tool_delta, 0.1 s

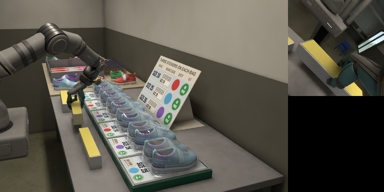R -302 442 1227, 1 100 0, -95 1 -30, 21, tips 13 17 105, 12 63 105, 5 38 53. Base. Camera 505, 0 30 95, 100 -1 0

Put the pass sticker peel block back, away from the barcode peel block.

R520489470500500520485t503534487i505466486m500500501 B500500500
